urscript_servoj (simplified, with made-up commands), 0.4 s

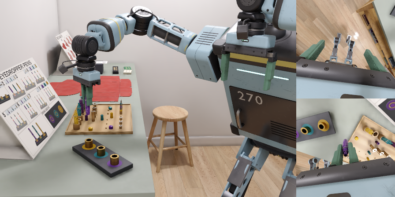R joints -9 119 24 90 114 -74 13, 494 -501 154, 0 0 -100, -2 -100 0, 16. L joints 149 21 -82 108 -57 98 -89, 363 41 326, 0 0 -100, 0 -100 0, 110. Torso joints 382. Base. Camera 1083 393 526, -68 -66 -32, -71 71 2
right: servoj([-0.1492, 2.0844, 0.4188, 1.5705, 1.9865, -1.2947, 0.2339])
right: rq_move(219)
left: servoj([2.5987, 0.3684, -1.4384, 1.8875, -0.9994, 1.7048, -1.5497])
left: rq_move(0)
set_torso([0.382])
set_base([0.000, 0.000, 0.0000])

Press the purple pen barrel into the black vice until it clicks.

right: servoj([-0.2703, 2.2840, 0.5231, 1.6556, 2.0634, -1.1855, 0.4534])
right: rq_move(254)
set_base([0.000, 0.000, -0.0002])
